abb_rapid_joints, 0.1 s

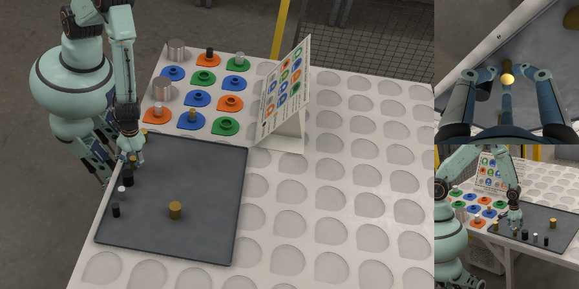R joints 50 38 123 23 16 -95, 228 -315 48, 0 0 -100, 92 38 0, 19, tips 0 -17 146, 16 9 146, -15 9 146. Torso joints 278. Base. Camera 595 -1305 1292, -5 67 -74, 98 16 7
MoveAbsJ [50.5,37.6,123.0,23.4,15.7,-95.2], vmax, fine, tool0;
g_MoveTo 19.2;
Set_thumb [0.0,-17.3,146.1];
Set_index [15.9,9.2,146.2];
Set_middle [-14.7,8.8,146.2];
Set_torso [278.0];
Set_base [0.0,0.0,0.0];

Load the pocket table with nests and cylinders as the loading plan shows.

MoveAbsJ [50.4,37.4,123.1,23.3,15.7,-95.1], vmax, fine, tool0;
g_MoveTo 3.3;
Set_thumb [0.0,7.4,131.3];
Set_index [-13.9,-7.7,123.4];
Set_middle [14.9,-9.1,122.3];
